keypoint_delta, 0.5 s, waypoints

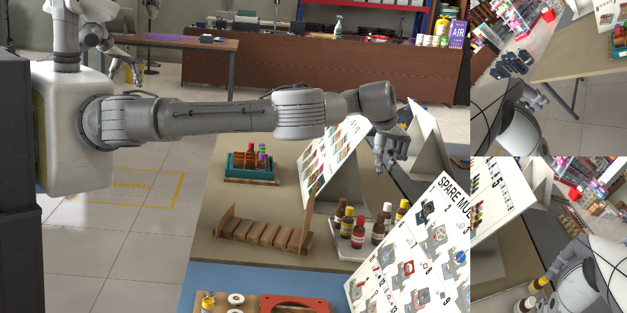R 442 461 1365, -1 100 0, 78 0 62, 17, tips 15 27 134, 17 75 136, 7 47 80, -11 43 71. L -377 408 1941, 0 100 0, -79 0 -61, 104, tips 9 10 133, 25 -112 135, 7 -113 135, -11 -113 131. Base. Camera 655, 2 32 95, 100 -7 0

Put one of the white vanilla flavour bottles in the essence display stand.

R525568492506501503499500497t500499500i500500500m500500500r500500500 L500500500 B500500500
